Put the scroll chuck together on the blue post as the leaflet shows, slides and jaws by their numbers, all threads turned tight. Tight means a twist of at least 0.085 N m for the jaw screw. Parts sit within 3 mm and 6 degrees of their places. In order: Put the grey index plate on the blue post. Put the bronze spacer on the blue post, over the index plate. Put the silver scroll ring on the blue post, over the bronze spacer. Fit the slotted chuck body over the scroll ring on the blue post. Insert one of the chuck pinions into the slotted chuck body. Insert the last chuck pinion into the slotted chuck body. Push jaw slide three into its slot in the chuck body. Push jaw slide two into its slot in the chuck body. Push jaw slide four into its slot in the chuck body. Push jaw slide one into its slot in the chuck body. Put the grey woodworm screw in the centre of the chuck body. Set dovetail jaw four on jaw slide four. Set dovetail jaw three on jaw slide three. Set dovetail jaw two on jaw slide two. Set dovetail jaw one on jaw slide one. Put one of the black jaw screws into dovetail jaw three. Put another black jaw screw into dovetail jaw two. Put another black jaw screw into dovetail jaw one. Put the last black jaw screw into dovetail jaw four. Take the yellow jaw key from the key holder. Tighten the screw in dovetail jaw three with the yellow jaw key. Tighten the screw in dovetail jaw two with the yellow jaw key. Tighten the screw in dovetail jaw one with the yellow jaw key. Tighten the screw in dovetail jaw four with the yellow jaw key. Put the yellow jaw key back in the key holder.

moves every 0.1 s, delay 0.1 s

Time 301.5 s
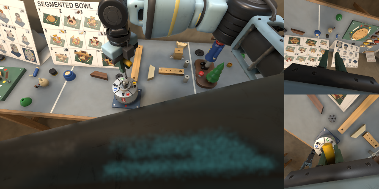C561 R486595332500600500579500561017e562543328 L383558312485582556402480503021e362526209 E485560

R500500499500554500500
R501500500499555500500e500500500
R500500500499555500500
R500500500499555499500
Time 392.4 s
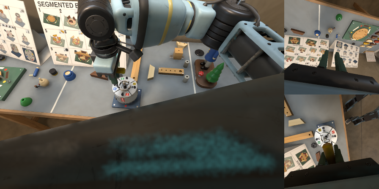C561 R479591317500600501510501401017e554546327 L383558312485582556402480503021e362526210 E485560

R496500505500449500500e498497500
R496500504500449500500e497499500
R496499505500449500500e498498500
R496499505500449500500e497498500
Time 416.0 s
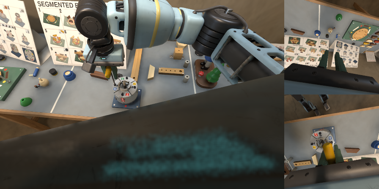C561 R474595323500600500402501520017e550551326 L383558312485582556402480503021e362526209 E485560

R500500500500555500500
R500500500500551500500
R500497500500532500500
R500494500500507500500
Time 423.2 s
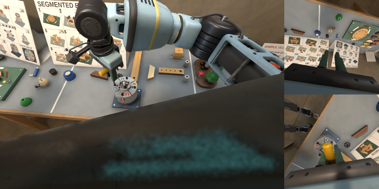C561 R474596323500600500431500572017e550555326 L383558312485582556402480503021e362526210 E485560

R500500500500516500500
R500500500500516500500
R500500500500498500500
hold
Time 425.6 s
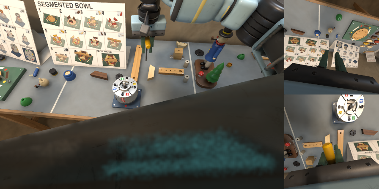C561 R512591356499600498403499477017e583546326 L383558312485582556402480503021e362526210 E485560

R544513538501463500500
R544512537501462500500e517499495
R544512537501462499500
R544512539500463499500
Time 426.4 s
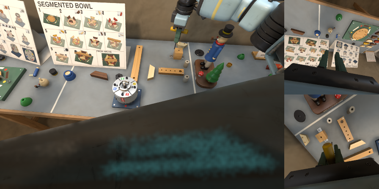C561 R549602388501600499474499403017e590548324 L383558312485582556402480503021e362526210 E485560

R514512513501486499500
R505512506501494499500
R500508502
hold
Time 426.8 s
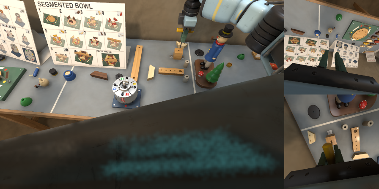C561 R555607394502600500491500400017e588550325 L383558312485582556402480503021e362526210 E485560

hold
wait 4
R500501500
R500503500
R500504500
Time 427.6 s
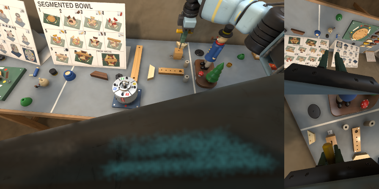C561 R555608394502600500491500400017e588550325 L383558312485582556402480503021e362526210 E485560

R500505501
R500505501
R500505500
R500504500
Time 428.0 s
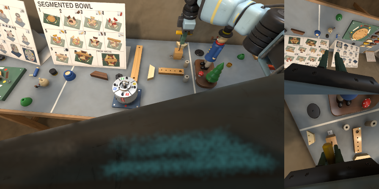C561 R555610394502600500491500400017e587551325 L383558312485582556402480503021e362526210 E485560

R500504500
R500503500
R500502500
hold
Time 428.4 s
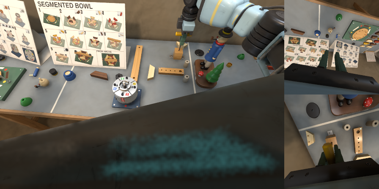C561 R555612394502600500491500400017e587552325 L383558312485582556402480503021e362526210 E485560

hold
hold
R500510500
R500519500
R500521500
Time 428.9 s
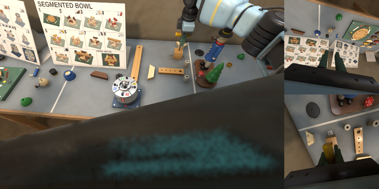C560 R555615394502600500491500400017e586554325 L383558312485581556402480503021e362526210 E485560

R500516500
R500511500
R500507500
hold
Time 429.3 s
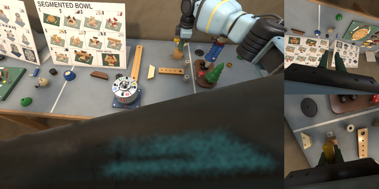C561 R555621394502600500491500400017e585556324 L383558312485582556402480503021e362526210 E485560

hold
hold
R500500500500500500514
hold
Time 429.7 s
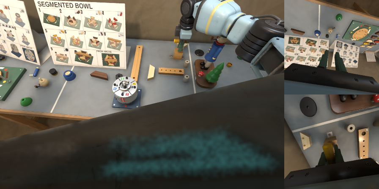C561 R555621394502600500491500400018e585556324 L383558312485582556402480503021e362526210 E485560

hold
hold
hold
hold
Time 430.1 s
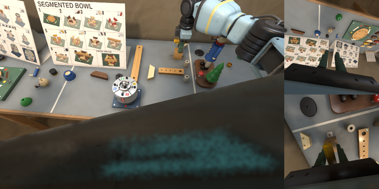C561 R555621394502600500491500400031e585556324 L383558312485582556402480503021e362526210 E485560

hold
hold
R500497500
R500485500
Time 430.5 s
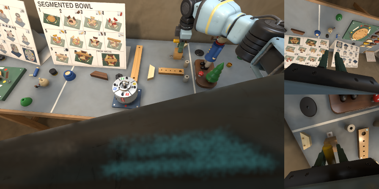C561 R555620394502600500491500400031e585556324 L383558312485582556402480503021e362526210 E485560

R500470500
R500457500
R497452497499498500500e506476501
R485462485499494500500
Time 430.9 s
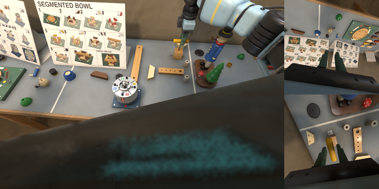C560 R554604393502600500492500400031e588548325 L383558312485581556402480503021e362526210 E485560

R472478472500489500540
R465490464500486501540
R462496461499485501540
R461499460499485500540
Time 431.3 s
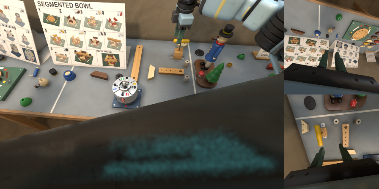C560 R541598379502600500511500401061e593547323 L383558312485582556402480503021e362526210 E485560

R461499460499485500540e497500501
R461499461499485501534e494499502
R461499461499485501500e489500503
R461499460499485500500
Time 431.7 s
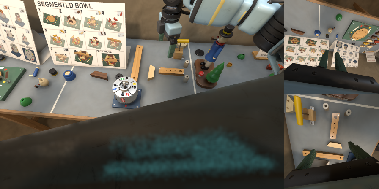C561 R524597362501600500533500406109e590547324 L383558312485582556402480503021e362526210 E485560

R461499460500485500500
R461499460499485501500
R461498461499485501500
R461498461499485500500
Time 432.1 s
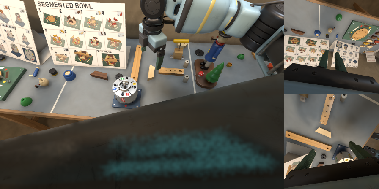C561 R507597345501600500554499416109e581549326 L383558312485582556402480503021e362526210 E485560

R461499461500485500500e469499505
R462499461500485500500e468498504
R463498462499485500500e466499503
R467500466499487500500e468501501
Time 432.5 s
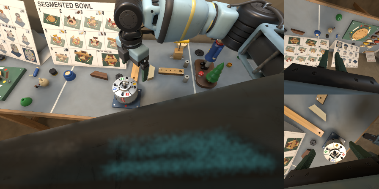C561 R491596327501600500571499430109e567548328 L383558312485582556402480503021e362526210 E485560

R473503472500489501500
R483507482500493501500
R492511492
R498508498
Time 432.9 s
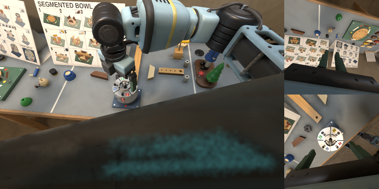C560 R483599319501600500578499438109e559550328 L383558312485582556402480503021e362526210 E485560

hold
R500500500
hold
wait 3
R503509504
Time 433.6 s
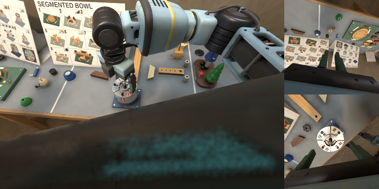C561 R483600319500600500578499438109e559550327 L383558312485582556402480503021e362526210 E485560

R505519508
R505524508
R503522505
R502518502
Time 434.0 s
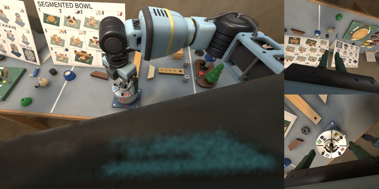C561 R485608322500600499578499438109e561555327 L383558312485582556402480503021e362526209 E485560

R501514501
R500511500
R500509500
hold
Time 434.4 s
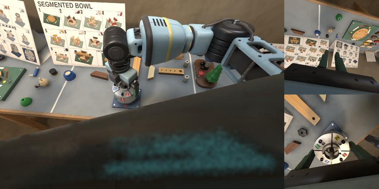C561 R485614322500600499578499438109e561558326 L383558312485582556402480503021e362526210 E485560

R500501500
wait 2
R500500500500500500460
R500500500500500500460
R500500500500500500460
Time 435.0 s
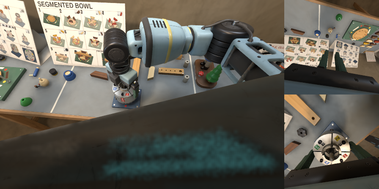C561 R485614322500600499578499438103e561558326 L383558312485582556402480503021e362526210 E485560

R500500500500500500490
R500500500500500500490
R500500500500500500490
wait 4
R500500500500499500500
R500500500500497500500
R500500500500495500500
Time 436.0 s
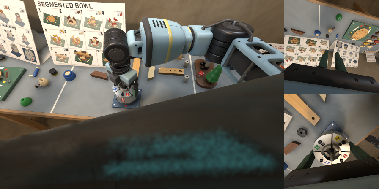C561 R485614322500600499579499439103e561558326 L383558312485582556402480503021e362526210 E485560

R500500500500496500500
R500500500500497500500
hold
hold
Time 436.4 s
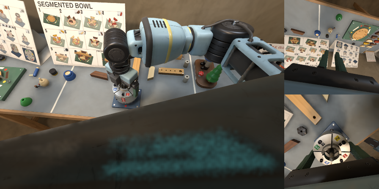C561 R485614322501600499582499443103e561558326 L383558312485582556402480503021e362526210 E485560

R500500500500500500510
hold
hold
hold
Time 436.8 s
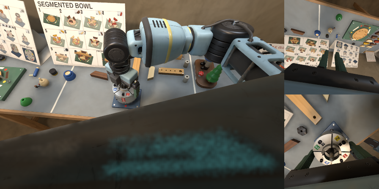C561 R485614322500600499582499443110e561558326 L383558312485582556402480503021e362526210 E485560

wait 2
R500485500
R500468500
R503455502e502473504
R509453504501500500500
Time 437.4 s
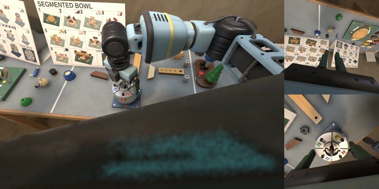C561 R485605322500600500582500443110e562551327 L383558312485581556402480503021e362526210 E485560

R523459511505500501500
R538470519508500502500
R545476523509500503500
R546477523510500503500
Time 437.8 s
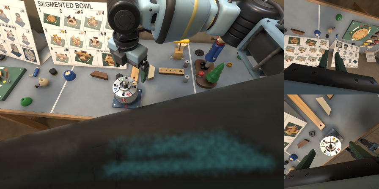C561 R499587329497599510582508443110e577543327 L383558312485582556402480503021e362526210 E485560

R546477523510500502500
R546478523510500502500
R546478523510500502500e548489482
R546477524510500502500e546489479
